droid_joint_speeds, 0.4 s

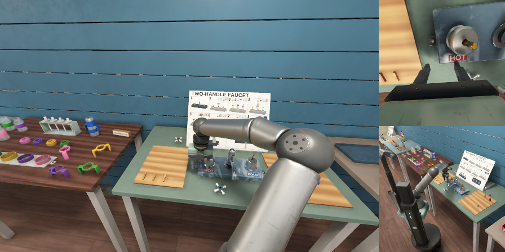R joints -84 -41 -100 109 -44 69 45, 397 -283 64, 0 0 -100, -71 -70 0, 60. Torso joints 377. Base. Camera 4 93 595, 68 -54 -49, -62 -78 0

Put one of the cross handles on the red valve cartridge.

[0.01, 0.00, 0.00, 0.00, 0.00, 0.00, -0.01, 0.45, 0.000, 0.160, 0.162, 0.000]
